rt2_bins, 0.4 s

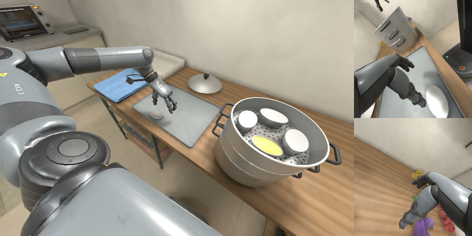R 400 -442 309, 1 0 -100, 90 -43 1, 96, tips 17 -13 122, 29 106 123, 6 107 125, -18 107 121. L 468 315 87, 0 -2 -100, 1 100 -2, 91, tips 17 7 124, 28 -100 125, 6 -101 125, -13 -40 67. Base. Camera 118 38 503, 57 32 -76, 49 -87 0

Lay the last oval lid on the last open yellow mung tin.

0 128 128 128 128 128 128 0 128 128 128 128 128 128 128 128 128 128 128 128 117 163 110 128 128 100 13 128 128 128 128 128 128 128 128 128 128 128 128 128 128 128
